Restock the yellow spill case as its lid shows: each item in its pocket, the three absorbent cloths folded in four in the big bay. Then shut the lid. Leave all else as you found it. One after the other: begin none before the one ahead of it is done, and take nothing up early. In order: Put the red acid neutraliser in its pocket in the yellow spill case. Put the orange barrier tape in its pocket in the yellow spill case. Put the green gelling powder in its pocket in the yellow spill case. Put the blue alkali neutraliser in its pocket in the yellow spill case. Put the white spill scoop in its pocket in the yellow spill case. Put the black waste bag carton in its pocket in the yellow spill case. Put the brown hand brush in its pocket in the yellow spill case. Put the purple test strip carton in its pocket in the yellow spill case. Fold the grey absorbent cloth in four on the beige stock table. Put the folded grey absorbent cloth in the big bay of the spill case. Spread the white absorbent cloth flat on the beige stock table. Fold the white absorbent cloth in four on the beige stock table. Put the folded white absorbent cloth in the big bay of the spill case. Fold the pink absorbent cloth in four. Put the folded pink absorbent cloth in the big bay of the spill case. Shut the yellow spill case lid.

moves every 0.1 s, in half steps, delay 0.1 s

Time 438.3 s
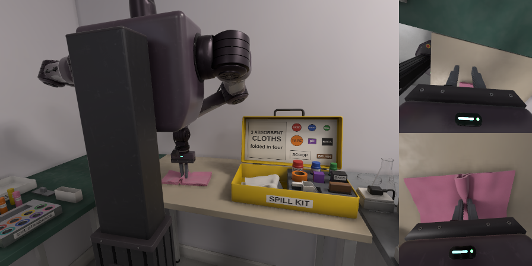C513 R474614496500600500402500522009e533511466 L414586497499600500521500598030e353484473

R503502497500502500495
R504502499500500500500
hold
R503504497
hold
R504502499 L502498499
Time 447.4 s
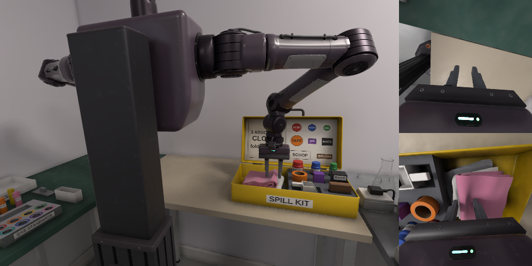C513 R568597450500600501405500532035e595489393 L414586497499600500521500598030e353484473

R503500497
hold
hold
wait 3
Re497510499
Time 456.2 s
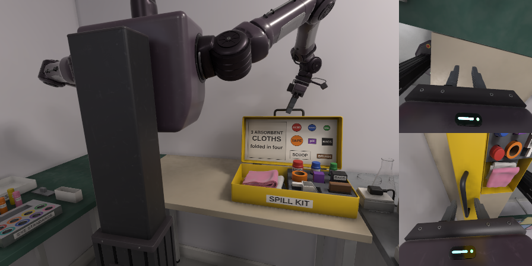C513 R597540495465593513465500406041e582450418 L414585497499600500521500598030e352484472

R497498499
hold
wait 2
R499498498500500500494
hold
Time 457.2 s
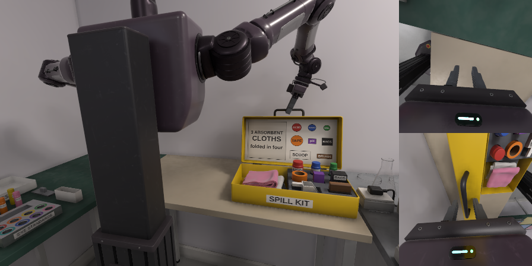C513 R597540495465593513466500406035e582450419 L414586497499600500521500598030e353484473

R499498496502500499494
hold
R497500499500500500494
R497498499
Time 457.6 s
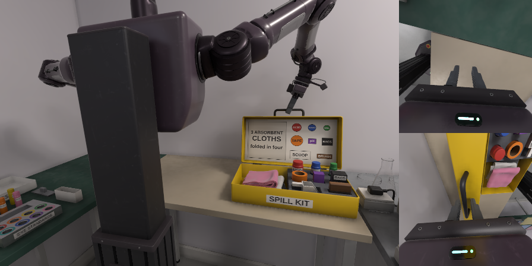C513 R597540495465593513466501406023e582450418 L414586497499600500521500598030e353484473

R499498498500500500494
R499498496
R499498496500500500497
hold
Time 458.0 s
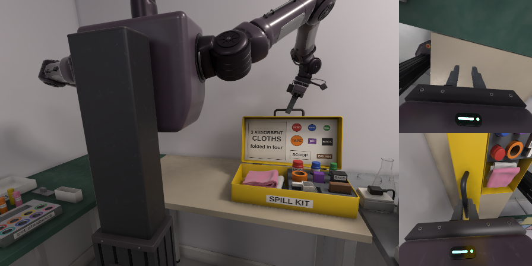C513 R597540495465593513466500406012e582450418 L414586497499600500521500598030e353484473

R499498496500500500497
hold
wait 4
R495494487
R490490476501500497500
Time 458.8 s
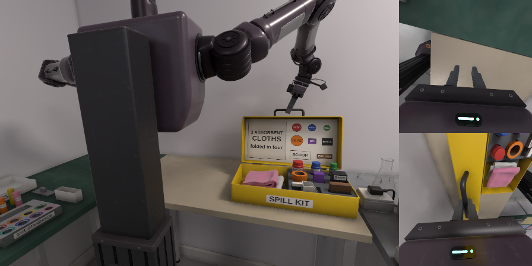C513 R597540495465593513465500406010e582450418 L414586497499600500521500598030e353484473

R486488465503500497500
R484486459504500499500
R483488457504498499500
R483490457504498499500
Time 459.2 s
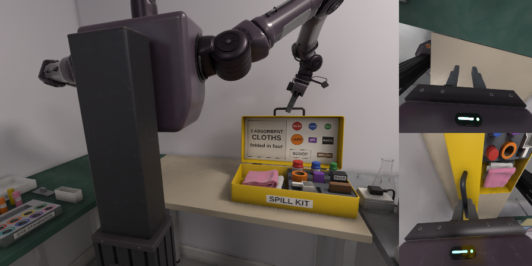C513 R595538488466593516465504406010e584449409 L414585497499600500521500598030e352484472

R483492457504500499500
R483494457504500499500
R484496455
R484496455502500499500
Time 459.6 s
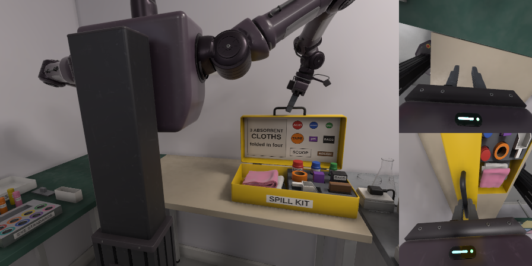C513 R591536479468593520465508407010e585449396 L414586497499600500521500598030e353484473

R485498457504500499500
R485500457504498499500
R484502455504500499500
R484504455504500499500
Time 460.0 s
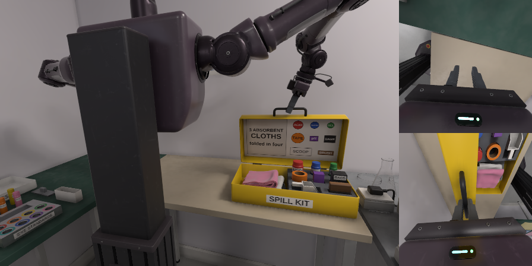C513 R588536470469592523466511407010e586453384 L414586497499600500521500598030e353484473

R485504457
R485506457502500499500
R485508457504500499500
R485510457504500499500
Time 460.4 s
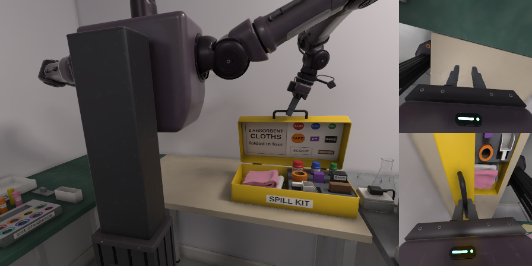C513 R585537461470592526466515407010e584455372 L414586497499600500521500598030e353484473

R486512458504500499500
R486512458504500499500
R486514458504500499500
R486514460504500499500
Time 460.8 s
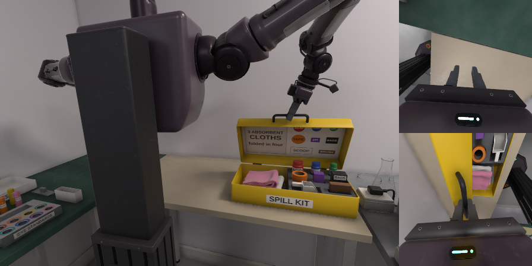C513 R581540452471591529466518408010e579453363 L414586497499600500521500598030e353484473

R487516462504500499500
R487516462504500499500
R487518462504500499500
R487520462504500499500
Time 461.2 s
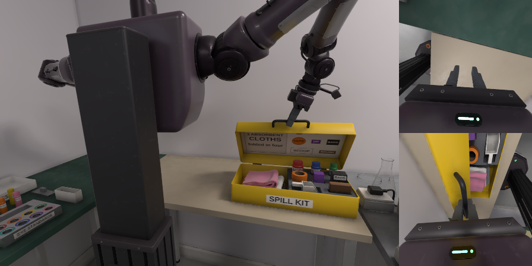C513 R578544444472591532467522408010e573451356 L414586497499600500521500598030e353484473

R489520466504500499500
R491516471504500499500
R493514477
R494510481
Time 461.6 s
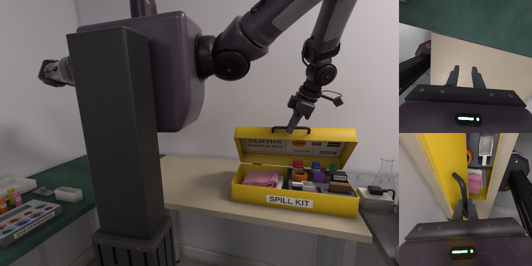C513 R576549438473590535467525409010e568449351 L414586497499600500521500598030e353484473

R497504488500500500500
hold
hold
R497504488502500499500
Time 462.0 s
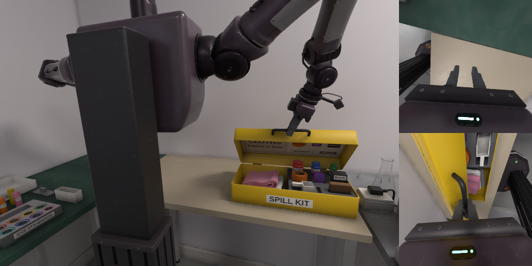C513 R575550436473590535467526409010e566449350 L414586497499600500521500598030e353484473

R494512479
R493520472502502499500
R492524469504502499500
R491526467504500499500
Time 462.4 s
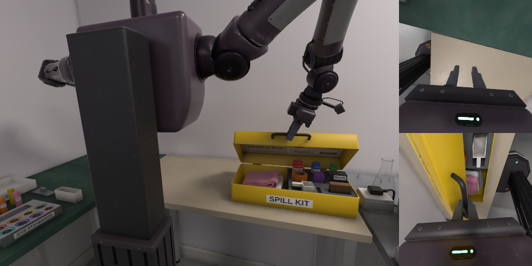C513 R574554432474589537467528410010e565449349 L414586497499600500521500598030e353484473

R492528469504500499500
R492530469504502499500
R493530471504502499500
R493532471504500499500
